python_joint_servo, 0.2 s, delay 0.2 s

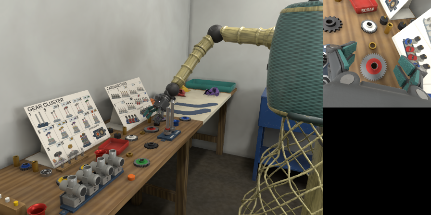R joints 97 24 41 92 12 4 -91, 830 6 78, 38 58 -72, 84 -55 0, 104. Torso joints 831. Base. Camera 150 1389 601, 39 -88 -28, -91 -41 2
arm.servo_j([1.691, 0.411, 0.714, 1.606, 0.211, 0.070, -1.583])
arm.gripper.move(0.104)
torso.move(0.831)
base.move(0.000, 0.000, 0.000)

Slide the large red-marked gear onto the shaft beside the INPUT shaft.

arm.servo_j([1.651, 0.415, 0.734, 1.571, 0.182, 0.054, -1.597])
